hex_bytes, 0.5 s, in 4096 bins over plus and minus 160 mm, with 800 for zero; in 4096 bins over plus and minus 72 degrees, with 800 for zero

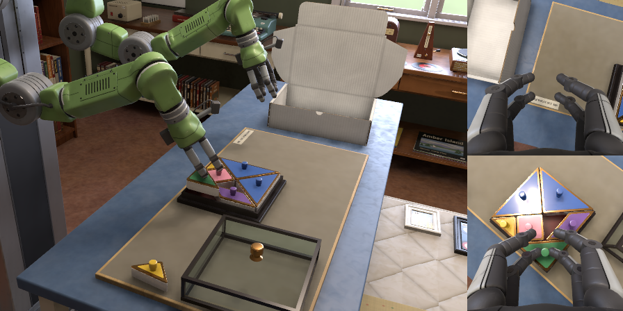R -26 522 943, 46 87 15, 33 -1 -94, 26, tips 18 -21 147, 18 21 147, -18 13 147, -18 -13 146. L 127 457 1284, 43 90 -6, -14 0 -99, 34, tips 18 25 146, 18 -25 147, -18 -25 147, -18 25 147. Base. Camera 620, 3 46 89, 100 -6 0

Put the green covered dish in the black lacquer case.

7B77FD87F800800800CAE800800800800800800800800800800800800800800800800800800BAE800800800800800800800800800800800800800800800
